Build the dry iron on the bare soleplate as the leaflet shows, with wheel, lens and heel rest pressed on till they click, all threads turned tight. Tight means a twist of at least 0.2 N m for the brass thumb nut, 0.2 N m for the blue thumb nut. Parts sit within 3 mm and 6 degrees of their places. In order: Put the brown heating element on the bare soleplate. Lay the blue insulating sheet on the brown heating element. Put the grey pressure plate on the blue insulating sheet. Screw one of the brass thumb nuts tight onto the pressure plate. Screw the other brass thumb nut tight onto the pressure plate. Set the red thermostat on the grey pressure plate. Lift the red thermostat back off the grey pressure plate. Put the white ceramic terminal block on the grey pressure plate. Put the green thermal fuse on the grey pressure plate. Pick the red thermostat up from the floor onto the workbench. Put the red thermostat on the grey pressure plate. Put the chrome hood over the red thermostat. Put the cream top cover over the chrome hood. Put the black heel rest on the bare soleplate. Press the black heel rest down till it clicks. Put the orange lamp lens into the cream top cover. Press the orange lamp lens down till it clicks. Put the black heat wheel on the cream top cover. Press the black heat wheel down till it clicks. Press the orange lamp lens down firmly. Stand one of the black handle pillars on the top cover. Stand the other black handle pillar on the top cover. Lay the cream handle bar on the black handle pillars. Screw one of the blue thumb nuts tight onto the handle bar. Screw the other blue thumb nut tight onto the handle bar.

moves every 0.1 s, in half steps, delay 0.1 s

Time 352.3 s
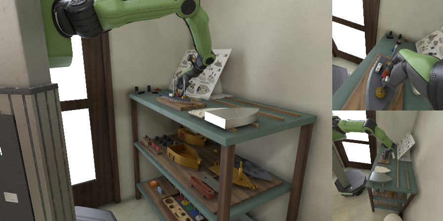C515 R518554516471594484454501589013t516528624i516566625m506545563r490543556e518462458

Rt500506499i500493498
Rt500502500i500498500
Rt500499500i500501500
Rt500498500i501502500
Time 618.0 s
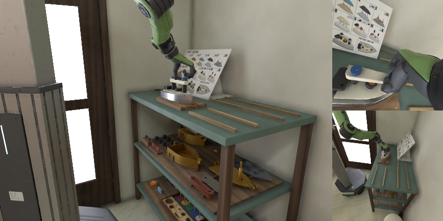C515 R521538510502599517598494520016t518525606i517569608m506543574r490540566e493468425

R498498461500500500500t499500500
R505500455
R502502453
R521500472499500498500i500494498
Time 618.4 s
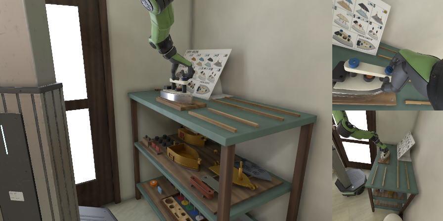C515 R521538502502599516598495520018t517525606i517573609m506543574r490540566e497462420

R541494497502500493500i500494498
R528496523i500498500
R499500538i500500501
R495500545
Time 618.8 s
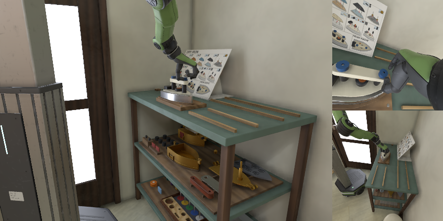C515 R525537504505598517598492520016t514525606i517568608m506543574r490540566e497462422

R502498546t503501501i500501500
R481502527499500503500t503502500
R458504505498500507500
R471502480
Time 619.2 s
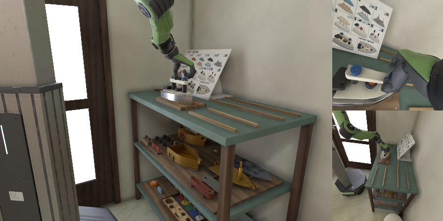C515 R521538510503599517598494520016t517525607i517569608m506543574r490540566e493468425

R497498463500500500500
R503500455
R501502451498502501500t499500500
R522500470501502497500i500494498
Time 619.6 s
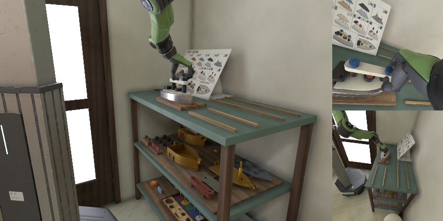C515 R520538503502599516598494520018t518526607i517574609m506543574r490540566e496464422

R544494499503500495500i500494498
R526496523i500498500
R499500538i500500501
R495500545500500500500
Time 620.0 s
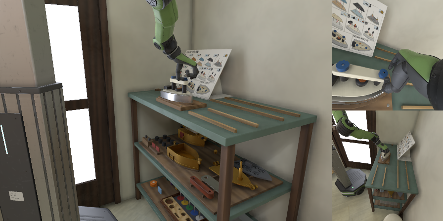C515 R525537503505598517598492520015t515525607i517568607m506543574r490540566e498460421

R503498543t504501500
R498500513t504502499
R488504481499500503500t503503498
R485502473
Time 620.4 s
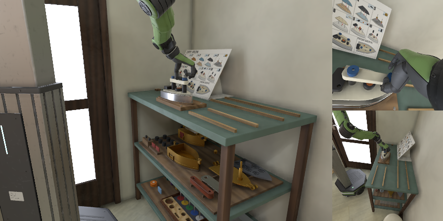C515 R524537508505598517598492520016t518525607i517568608m506543574r490540566e495466425

Rt499500500
hold
hold
R501502502
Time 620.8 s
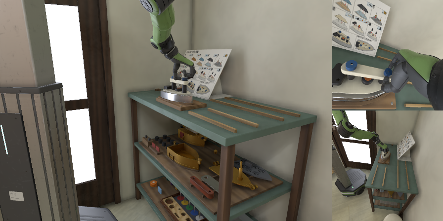C515 R523537505504599517598493520015t517525607i517568608m506543574r490540566e496464423

hold
hold
R500500500
hold
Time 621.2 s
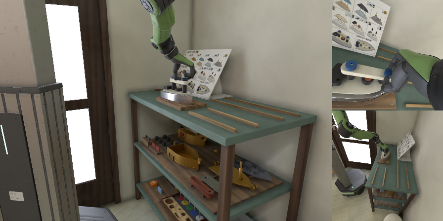C515 R523538505504599517598493520015t517525607i517568608m506543574r490540566e496464423

hold
hold
hold
R482500516501500502500
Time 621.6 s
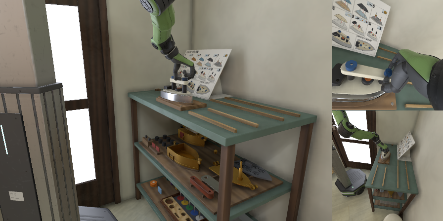C515 R523538505504599517598493520015t517525607i517568608m506543574r490540566e496464423

R470502526499500504500
R485500507
R505500477499500498500i500498499
R507500456500500500500i500500499
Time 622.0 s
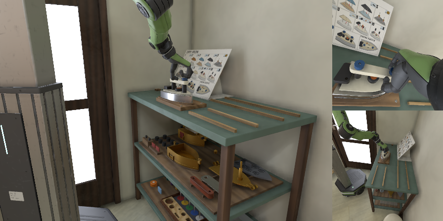C515 R520538507503599517598494520016t517525607i517569609m506543574r490540566e494466423

R501502449
R521498468501502497500i500496499
R543494497502502493500i500495499
R529496524
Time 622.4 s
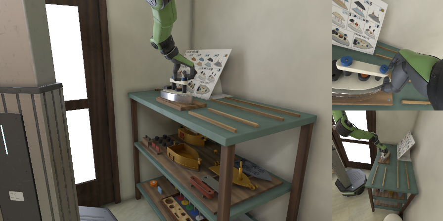C515 R525537501504598517598492520016t517525607i517569608m506543574r490540566e498460421

R500500540i500499500
R494500546i500501500
R500500546t505502500i500501500
R482502529499500503500
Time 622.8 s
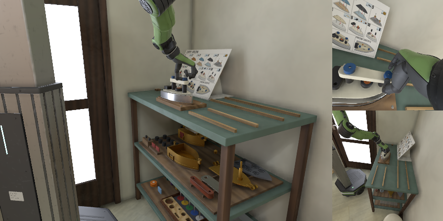C515 R525537508505598517598492519018t514523608i517569608m506543574r490540566e495467425

R461504508498498507500t505503498
R472504479499500504500t501501500
R498498461500500500500t499500500
R503498455
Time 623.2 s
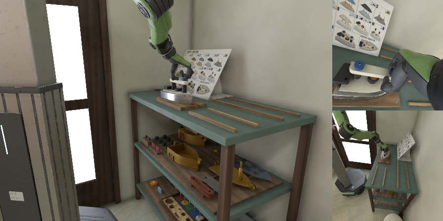C515 R520538508502599517598494520015t518526606i517569608m506543574r490540566e493468424

R500502454
R521500474501502497500i500495499
R544496499503502495500i500494498
R528496523i500498499
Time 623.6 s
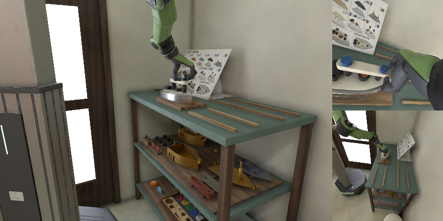C515 R525538501504598517598492520015t517525606i517568608m506543574r490540566e498460421

R499498538
R494498546i500501501
R501498550t505501501
R482502531499500503500t505502500
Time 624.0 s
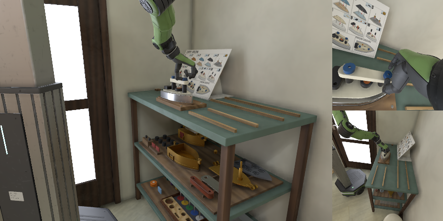C515 R525537508505598518598492519017t515523607i517568608m506543574r490540566e495466425

R460506506498498507500
R472504477t501501500
R498500461500500500500t499500500
R503498455
